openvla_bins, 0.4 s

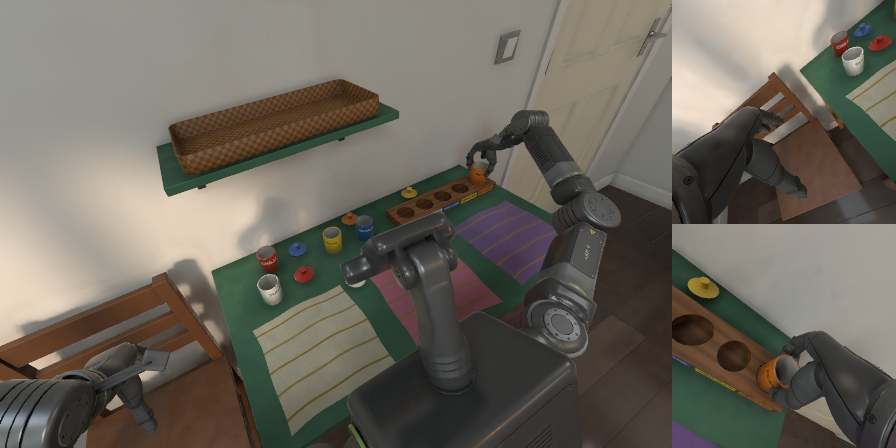R 492 -185 1030, 10 75 66, -48 -54 69, 47, tips 15 18 124, 23 79 125, 6 81 125, -10 43 56, -22 42 50. L -306 268 490, 10 75 66, 48 54 -69, 96, tips 15 12 123, 21 -106 124, 4 -106 125, -13 -107 122, -28 -104 102. Base. Camera 1416, -10 -75 -66

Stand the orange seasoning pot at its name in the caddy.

128 134 133 128 128 128 85 128 128 128 128 128 128 128 128 128 128 128 128 128 128 128 128 128 128 128 128 128 255 128 128 128 128 128 128 128 128 128 128 128 128 128 128 128 128 128 128
